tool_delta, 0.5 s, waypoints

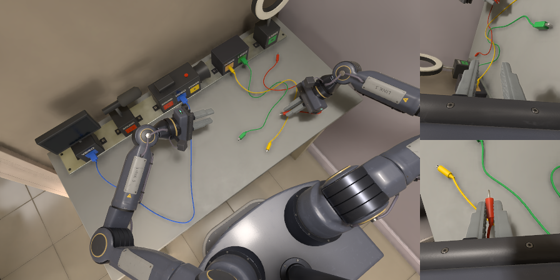R 247 887 440, -62 76 -19, -29 0 96, 10. L -34 822 393, 84 32 44, -14 91 -40, 29. Base. Camera 954, -4 94 35, 100 4 0

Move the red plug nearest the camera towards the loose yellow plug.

R436466502505500495490 L500500500500500499500 B500500500
